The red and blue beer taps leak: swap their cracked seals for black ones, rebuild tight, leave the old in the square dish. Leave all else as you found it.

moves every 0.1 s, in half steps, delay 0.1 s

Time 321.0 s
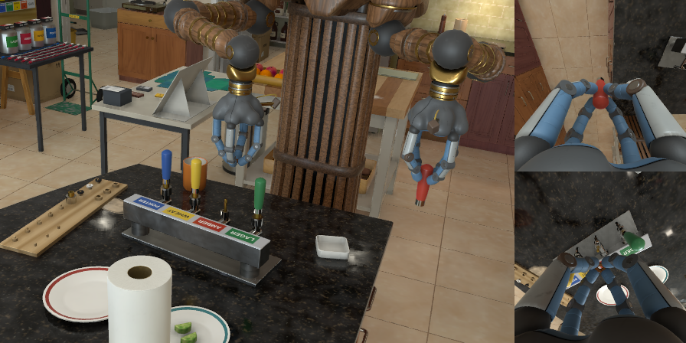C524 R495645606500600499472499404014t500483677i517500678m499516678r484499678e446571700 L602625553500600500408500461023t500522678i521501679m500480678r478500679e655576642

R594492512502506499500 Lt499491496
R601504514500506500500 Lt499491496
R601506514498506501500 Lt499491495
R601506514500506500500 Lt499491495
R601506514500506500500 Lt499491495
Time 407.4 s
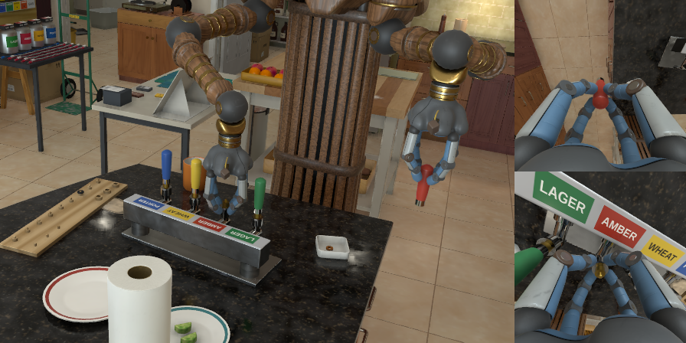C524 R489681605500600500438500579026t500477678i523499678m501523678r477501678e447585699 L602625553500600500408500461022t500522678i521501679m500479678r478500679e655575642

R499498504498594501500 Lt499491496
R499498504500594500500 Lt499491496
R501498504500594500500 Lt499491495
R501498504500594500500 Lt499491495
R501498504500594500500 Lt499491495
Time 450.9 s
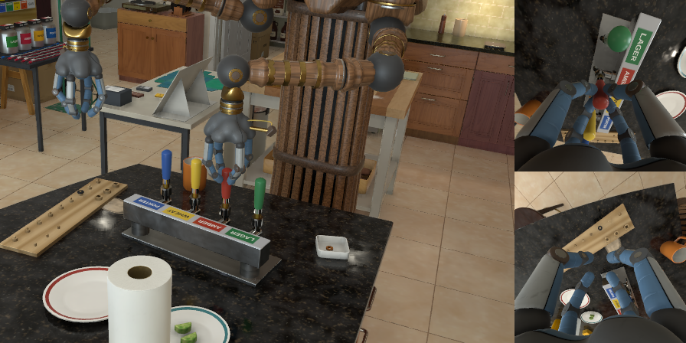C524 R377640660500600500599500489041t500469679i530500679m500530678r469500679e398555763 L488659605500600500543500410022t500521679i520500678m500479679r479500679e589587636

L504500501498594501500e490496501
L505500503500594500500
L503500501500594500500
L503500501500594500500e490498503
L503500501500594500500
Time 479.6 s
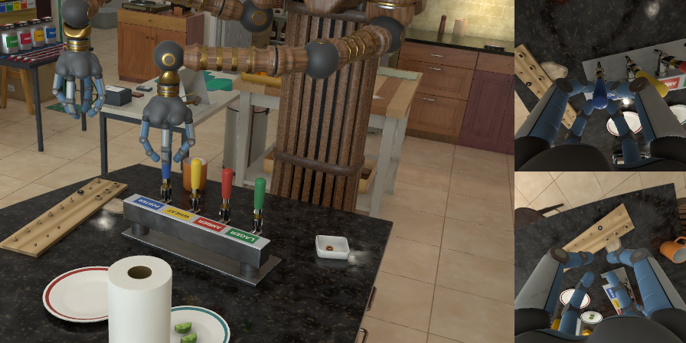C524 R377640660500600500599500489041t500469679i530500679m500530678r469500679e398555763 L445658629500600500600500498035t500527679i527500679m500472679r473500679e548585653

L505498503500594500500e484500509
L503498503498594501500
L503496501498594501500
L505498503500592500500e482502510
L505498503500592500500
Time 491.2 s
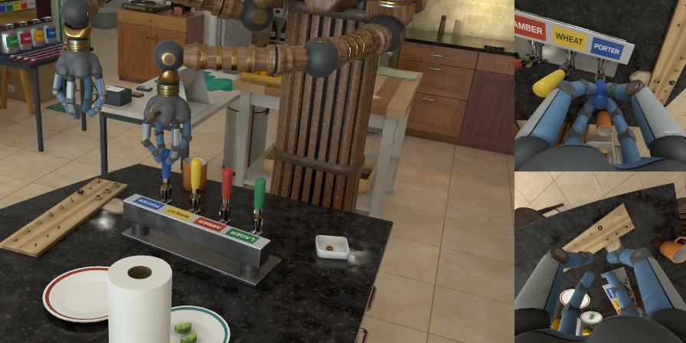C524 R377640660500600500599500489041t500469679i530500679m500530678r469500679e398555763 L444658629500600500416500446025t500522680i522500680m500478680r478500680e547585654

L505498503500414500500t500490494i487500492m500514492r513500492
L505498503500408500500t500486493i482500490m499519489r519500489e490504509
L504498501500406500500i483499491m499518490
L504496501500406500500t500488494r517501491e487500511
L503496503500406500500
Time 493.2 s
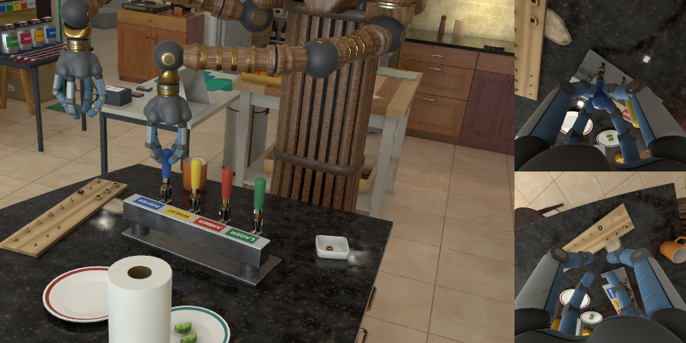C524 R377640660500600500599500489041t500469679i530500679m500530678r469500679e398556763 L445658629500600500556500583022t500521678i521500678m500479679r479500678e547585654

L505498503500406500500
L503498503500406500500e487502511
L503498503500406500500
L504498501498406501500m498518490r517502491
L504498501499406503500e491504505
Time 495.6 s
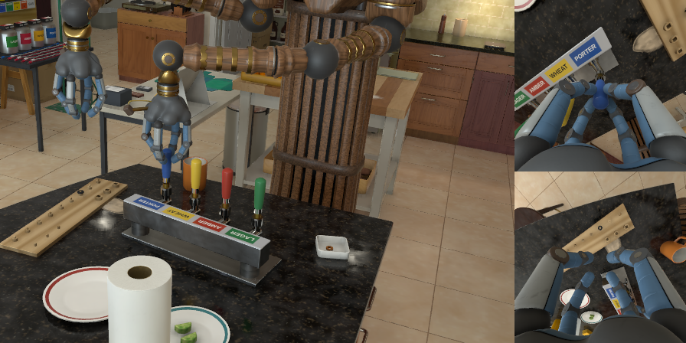C524 R377640660500600500599500489041t500469679i530500679m500530678r469500679e398556763 L445658629500600500404500529025t500522679i522499678m499478679r477501679e547586654

L505500503498548501500t500502500i502500500m500498500r498500500
L504498501500568500500t500504500i504501500m501496500r497499500e484496509
L503498501500586500500t500503500i503500500
L503496503500592500500i502500500
L505498503500594500500i501500500r499500500e484500509
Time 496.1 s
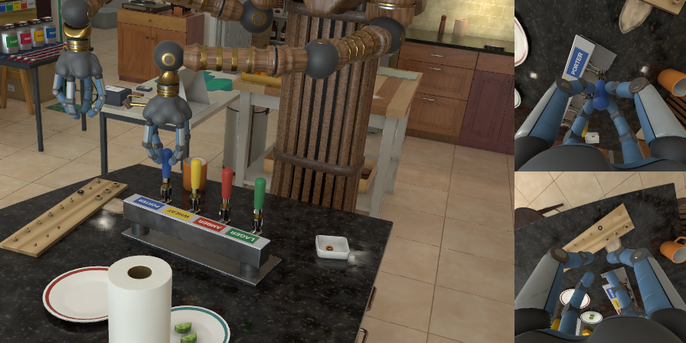C524 R377640660500600500599500489041t500469679i530500679m500530678r469500679e398556763 L444658629500600500438500578033t500527679i526500678m500474679r474500679e548586654

L504498501500594500500i501500501r499500500
L504496501500592500500
L505498503500592500500e484504509
L503498503500594500500
L503498503500594500500e489498510
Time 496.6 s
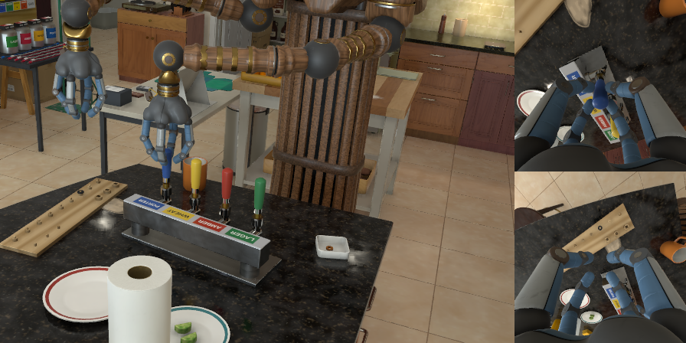C524 R377640660500600500599500489041t500469679i530500679m500530678r469500679e398556763 L445658629500600500523500597034t500527679i527499679m500473679r473500679e548586654

L505498503500594500500
L504496501500594500500
L504498501500592500500e489498510
L505498503500592500500
L503496501500594500500
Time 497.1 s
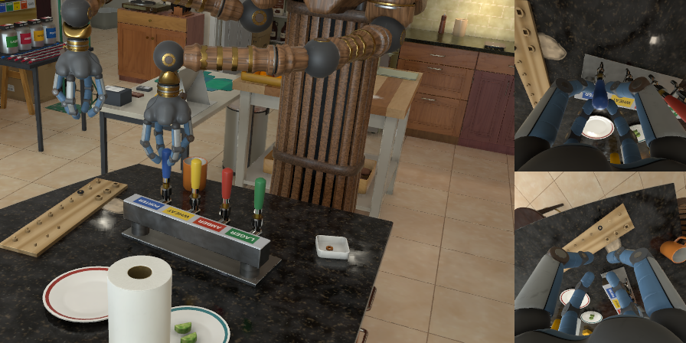C524 R377640660500600500599500489041t500469679i530500679m500530678r469500679e398556763 L445658629500600500590500543034t500527679i527499679m500473679r473500679e548585653

L503500503500594500500
L505498503498594501500e490502507
L505498503498594501500
L504498501500592500500e487500511
L505500503500592500500
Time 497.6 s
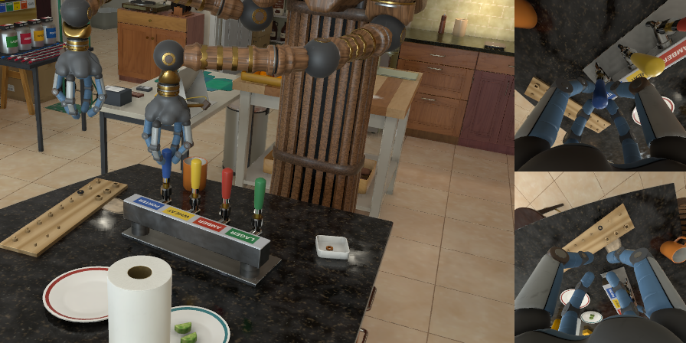C524 R377640660500600500599500489041t500469679i530500679m500530678r469500679e398555763 L445658629500600500589500455034t500527679i527499679m500473679r473500679e548585653

L503496501500594500500
L503496501500594500500e483500512
L505498503498592501500
L505496503498592501500e490500507
L505498503500594500500
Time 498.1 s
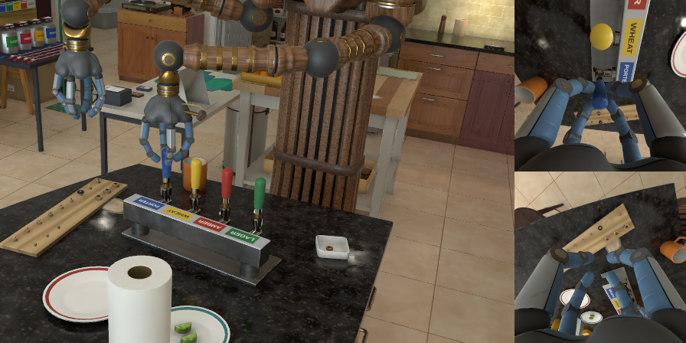C524 R377640660500600500599500489041t500469679i530500679m500530678r469500679e398556763 L445658629500600500521500402034t500527679i527499679m500473679r473500679e548585653

L503498501500594500500e485498511
L503500501500594500500
L503496501500592500500
L505496503500592500500e490504509
L506498504501594502500
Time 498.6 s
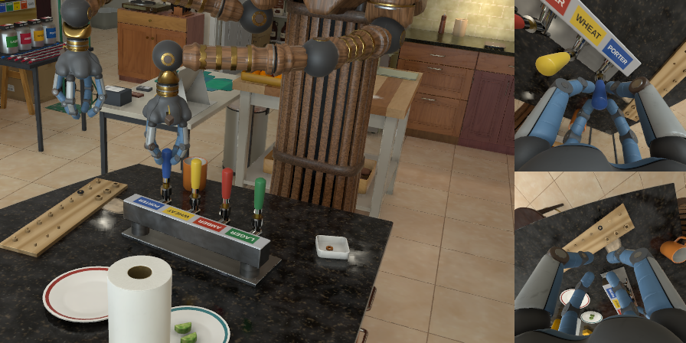C524 R377640660500600500599500489041t500469679i530500679m500530678r469500679e398556763 L444658629500600500437500422034t500527679i527500679m500473679r473500679e547585654

L505498503501584502500e492500507
L504500501498550501500
hold
hold
Li499501500m500501500
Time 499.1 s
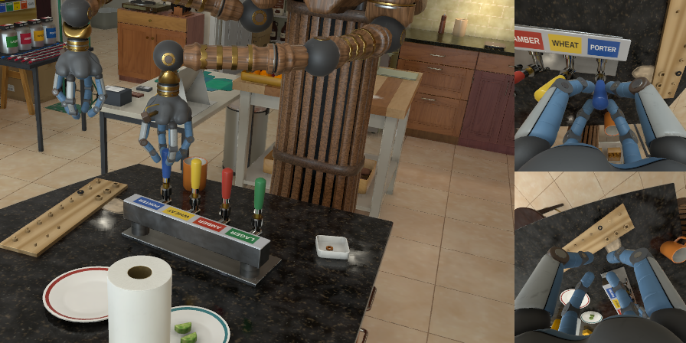C524 R377640660500600500599500489041t500469679i530500679m500530678r469500679e398556763 L445658629500600499407500462034t500527679i527499679m500473679r473500679e548584654

L505498503500496500500t500495500i494501500m500505500r505500500
L505498503500492500500
L505498503500490500500t500495500i494500500m500506500r505500500
L503498503500486500500t500495500i494500500m500506500r505500500
L503498501501470502500t500498499i496500498m500504498r503500498
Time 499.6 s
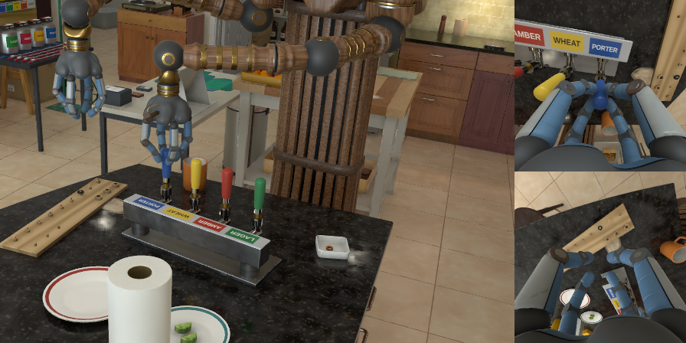C524 R377640660500600500599500489041t500469679i530500679m500530678r469500679e398556763 L445658629500600500410500456025t500522679i522500680m500477680r477500679e548584654

L504498501501452502500t500494496i489499494m500510494r510500495
L505500503500432500500t500490494i483499490m499517490r516501491e484502509
L505498503500414500500t500488493i482499489m499518489r518500490
L503496501500408500500m499517490
L503496501500406500500t500489494i483499490e487502513
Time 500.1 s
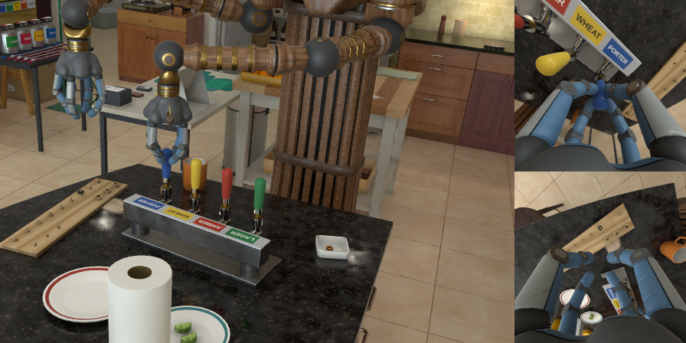C524 R377640660500600500599500489041t500469679i530500679m500530678r469500679e398556763 L445658629500600500451500413022t500521678i520501679m500479678r478500678e548584653

L505496503500406500500
L505496503500406500500r517501491
L505496503500406500500e487504511
L505496503500406500500
L504496501500406500500e487502511
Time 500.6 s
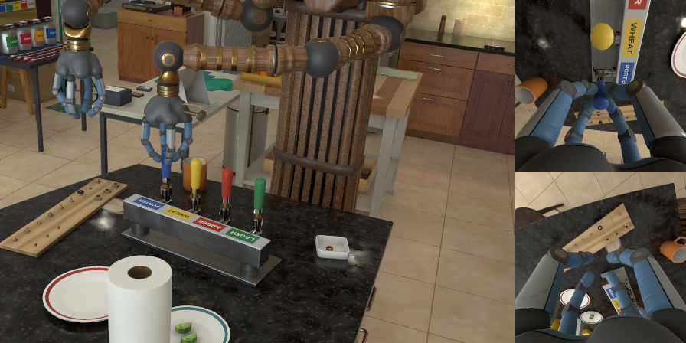C524 R377640660500600500599500489041t500469679i530500679m500530678r469500679e398555763 L445658629500600500538500408022t500521678i520501678m500479678r478500678e548585654

L504496501500406500500
L503496501500406500500e489500512
L503496503501406502500
L505496503500406500500
L504496501500406500500e487500511
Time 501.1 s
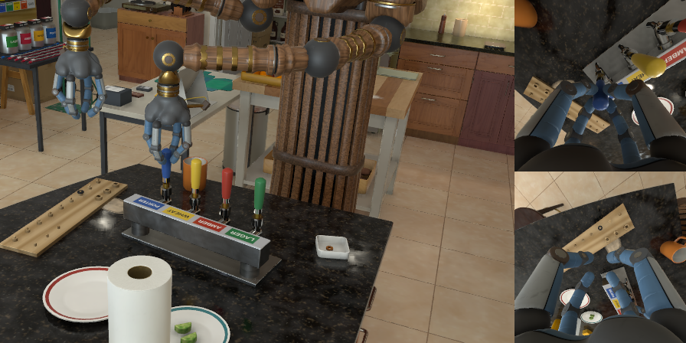C524 R377640660500600500599500489041t500469679i530500679m500530678r469500679e398555763 L445658629500600500596500473022t500521678i520501678m500479678r478500678e548585653

L503496501500406500500
L505496503500406500500
L505496503501406502500e492506507
L504496501501406502500
L505496503500406500500e487500511
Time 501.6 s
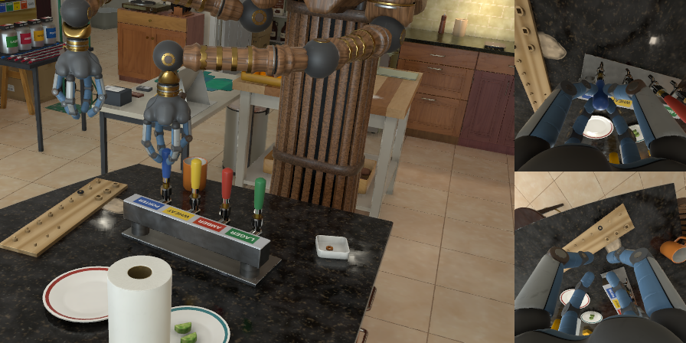C524 R377640660500600500599500489041t500469679i530500679m500530678r469500679e398556763 L445658629500600500581500559022t500521678i520501678m500479678r478500678e548585654

L505496503500406500500
L503496501500406500500
L504496501500406500500e487502511
L505496503501406502500
L505494503499406503500
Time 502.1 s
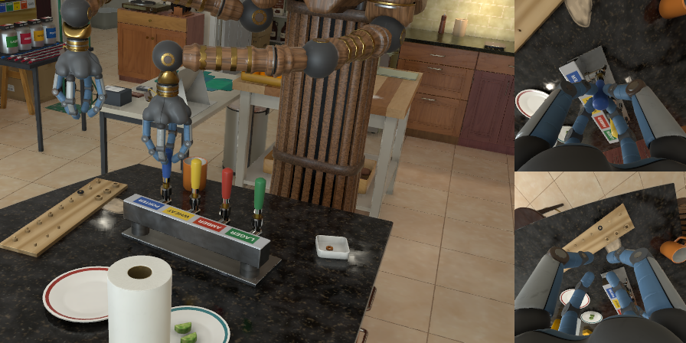C524 R377640660500600500599500489041t500469679i530500679m500530678r469500679e398555763 L445658629500600500503500600022t500521678i520500678m500479678r478500678e547585654

L505496503500406500500e484498509
L503496501500406500500
L503494501500406500500
L505496503500408500500
L505496503500408500500e490504509
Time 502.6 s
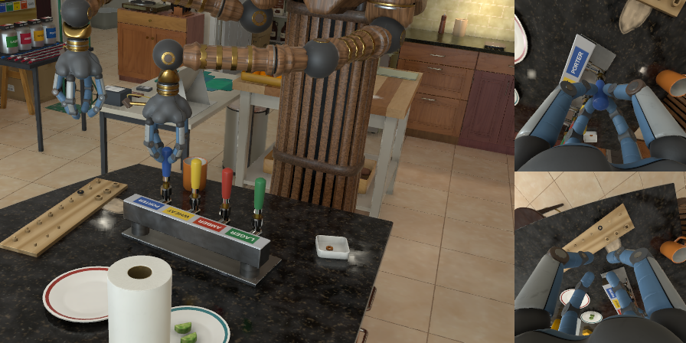C524 R377640660500600500599500489041t500469679i530500679m500530678r469500679e398556763 L445657629500600500424500564022t500521678i520500678m499479678r478501678e547585654

L505496503500416500500
L505496503498450501500
L503498503498484501500
Li484500491m500516491r518500490
hold
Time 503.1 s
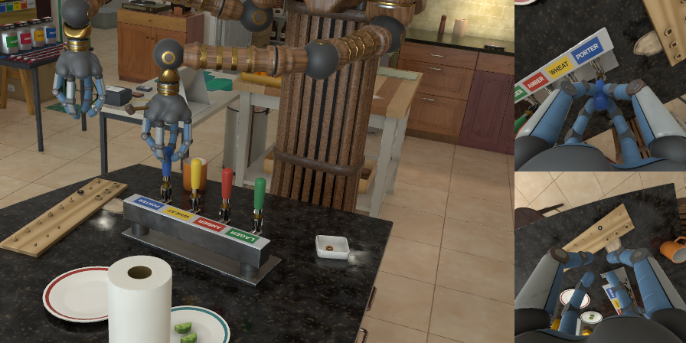C524 R377640660500600500599500489041t500469679i530500679m500530678r469500679e398556763 L445657629500600500402500521022t500521678i520500678m499479678r478501678e548586654

L505496503
L505488503
L504478501
L504468501
L505458503502502499500e487476511
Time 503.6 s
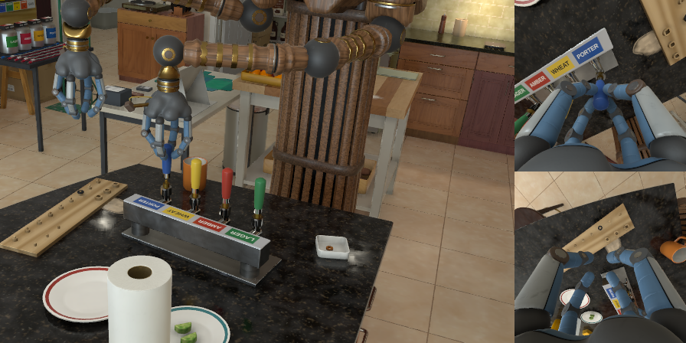C524 R377640660500600500599500489041t500469679i530500679m500530678r469500679e398556763 L445654629500600500402500521022t500521678i520500678m499479678r478500678e548585654

L507440502502504499500e489468510
R506498500 L511426496e493464504
R523500493e503510482 L525418488500500500500e504462501
R541506485e507516477 L543422478500496500500e522464489
R563512475500502500500 L566440462500492500500e539476477
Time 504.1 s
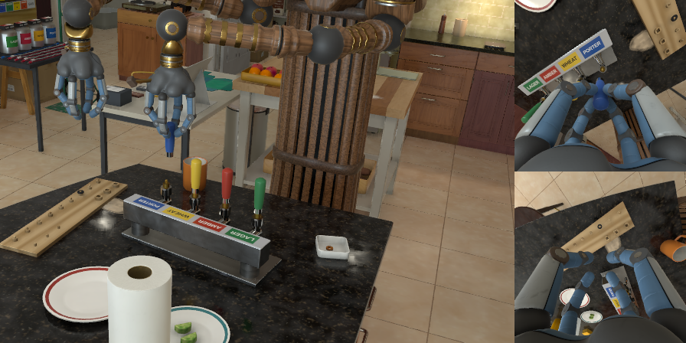C524 R380641659500600500599500489041t500469679i530500679m500530678r469500679e398555762 L448636627500600500403500522022t500521678i520500678m499479678r478501678e549575652

R577510465498506501500 L579454451500490500500e552482471
R591518462500510500500 L590476448502490499500e561496468
R596520459500510500500 L592488445502488499500e566498470
R598520458500510500500 L592494445500488500500
R598520460500512500500 L590496446500488500500
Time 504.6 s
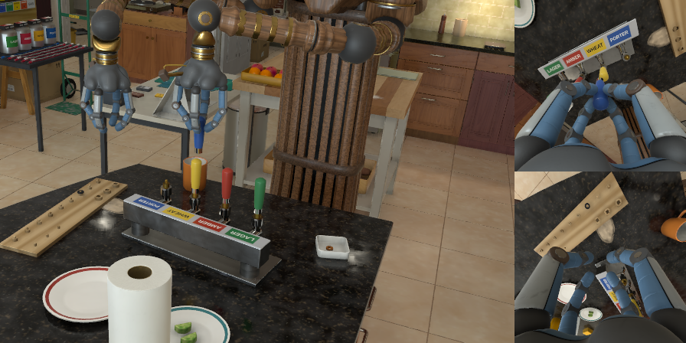C524 R402646649500600500598500481041t500469679i530500679m500530678r469500679e401556754 L470628613500600500401500512022t500521678i520500678m499479678r478500678e569571642

R598520460499512498500 L590496446500486500500i484501492r518499490e565502479
R598520460499512498500 L592496445502486499500
R598520460498512501500 L594494445502488499500
R596522459498510501500 L594496445499488498500e560504489
R592528460500512500500 L594496445499488498500e554502491
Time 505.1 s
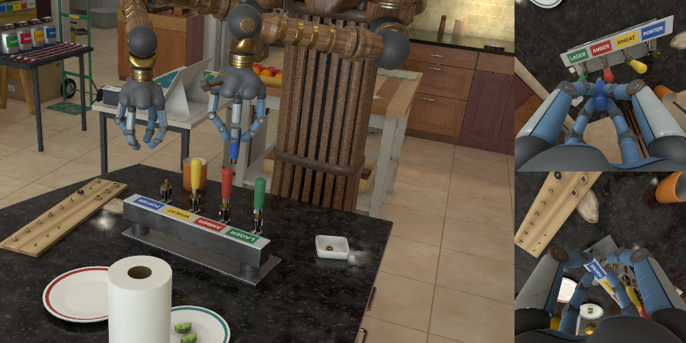C524 R428652637500600500595500470041t500469679i530500679m500530678r469500679e408557740 L494627597499600500400499500022t500521678i520501679m500479678r478500678e590572636

R583536465500514500500 L592494445500488500500e554502493
R563544473500518500500 L590494446500488500500e549498495
R539550485497524499500 L590496446500488500500e547500497
R518548496497528499500 L590496448499488498500e544506499
R503540503500528500500 L588494448499488498500e535500499
